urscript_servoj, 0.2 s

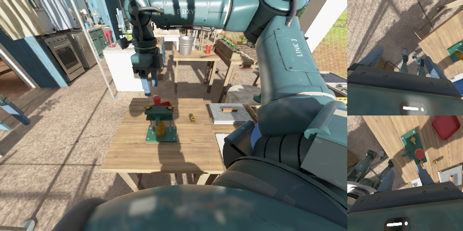R joints 126 42 -111 98 -63 91 11, 450 -199 357, 0 0 -100, 65 -76 0, 60. L joints 109 37 -98 76 104 -97 38, 541 232 329, 0 0 -100, 0 -100 0, 110. Torso joints 420. Base. Head -35 43. Camera 97 -48 572, 59 -42 -69, -58 -82 0
servoj([2.2045, 0.7322, -1.9444, 1.7154, -1.1054, 1.5831, 0.1892]) # right
rq_move(116) # right
servoj([1.9023, 0.6502, -1.7154, 1.3224, 1.8120, -1.6922, 0.6682]) # left
rq_move(0) # left
set_torso([0.420])
set_base([0.000, 0.000, 0.0000])
set_head([-0.6148, 0.7573])

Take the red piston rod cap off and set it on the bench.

servoj([2.2104, 0.7281, -1.9743, 1.6984, -1.1030, 1.5655, 0.4257]) # right
set_base([0.000, 0.000, -0.0001])
